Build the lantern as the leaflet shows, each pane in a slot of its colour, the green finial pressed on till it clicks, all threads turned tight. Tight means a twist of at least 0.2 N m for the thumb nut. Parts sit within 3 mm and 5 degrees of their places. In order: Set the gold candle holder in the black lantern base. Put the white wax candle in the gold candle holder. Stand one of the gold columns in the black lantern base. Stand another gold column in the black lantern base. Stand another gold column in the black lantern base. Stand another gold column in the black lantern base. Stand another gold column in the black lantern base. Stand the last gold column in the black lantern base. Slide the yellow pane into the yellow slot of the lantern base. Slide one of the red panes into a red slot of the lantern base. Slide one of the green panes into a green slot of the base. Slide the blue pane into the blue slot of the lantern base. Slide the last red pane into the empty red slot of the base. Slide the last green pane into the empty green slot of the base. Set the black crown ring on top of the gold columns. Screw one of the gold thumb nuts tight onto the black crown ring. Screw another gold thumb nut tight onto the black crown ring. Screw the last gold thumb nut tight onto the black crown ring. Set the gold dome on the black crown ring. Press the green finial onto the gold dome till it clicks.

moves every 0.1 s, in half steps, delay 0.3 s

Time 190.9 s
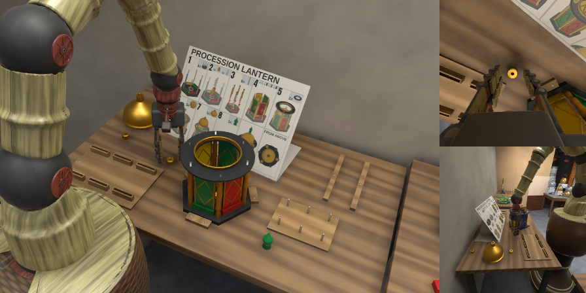C540 R474721501500600500600500507046e454563452

R501498498500500500469
R501498498
hold
hold
hold
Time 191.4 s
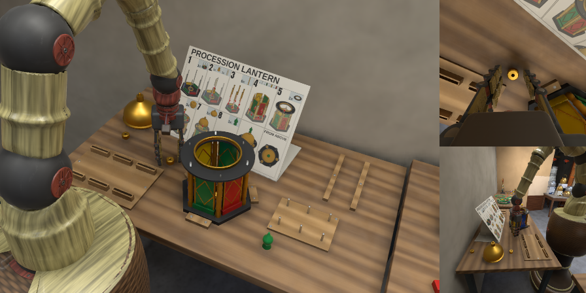C540 R474724501500600500600500507046e454564453

hold
hold
hold
hold
hold
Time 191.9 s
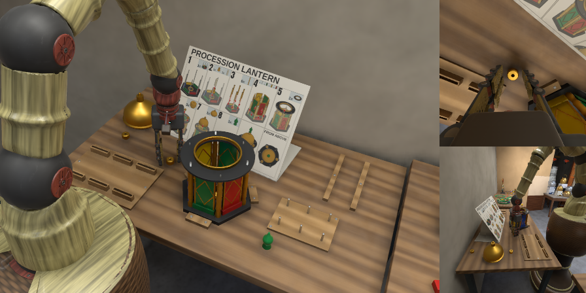C540 R474724501500600500600500507038e454564453

hold
hold
hold
hold
hold
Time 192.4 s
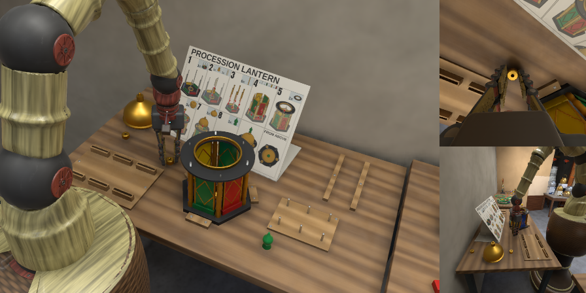C540 R474724501500600500600500507023e454564453

hold
R501476498500492500500
R502454496500482500500
R503426497500460500500
R507410494499438502500
R513402495499420502500
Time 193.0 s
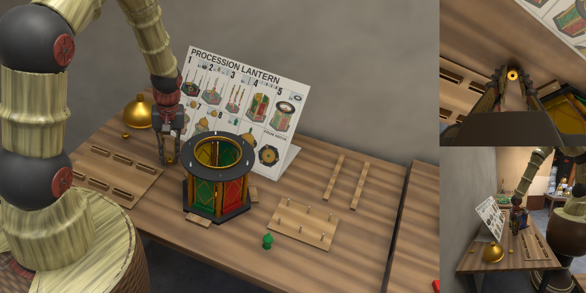C540 R474722501500600500600500509023e454563452

R519406491500410500500
R527412488500406500500
R534420487498406499500
R542428484498406499500
R550434481500406500500
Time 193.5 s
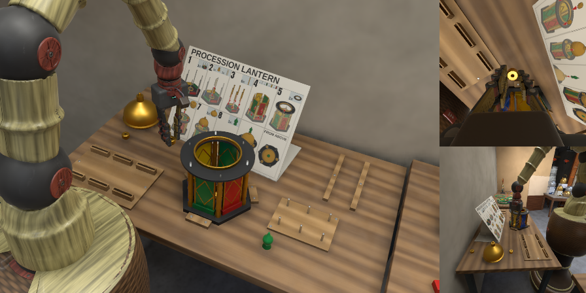C540 R477700500500600501577499564023e450549439

R562444476499406502500
R572450473500406500500
R582458470498410499500
R585468469499418497500
R567490474501438498500
